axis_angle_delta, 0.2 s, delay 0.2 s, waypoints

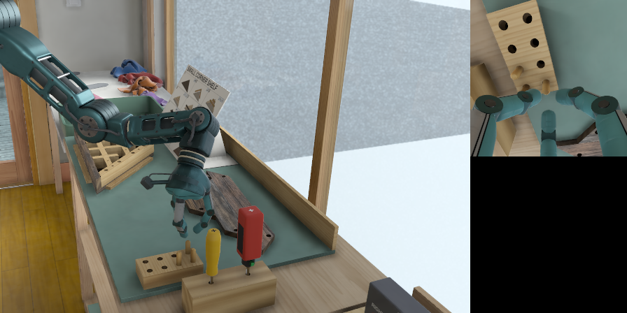R 437 -381 114, 0 1 -100, 70 71 1, 21, tips 0 -19 152, 16 9 152, -17 10 152. Base. Camera 99 -1331 725, 39 83 -39, 91 -41 4

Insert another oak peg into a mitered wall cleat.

position: -0.1 -0.4 0.1; rotation: -0.22 0.18 -0.96 0.7; gripper: 2.1; thumb: 0.0 0.0 0.0; index: 0.0 0.0 0.0; middle: 0.0 0.0 0.0
base: 0.0 0.0 0.0
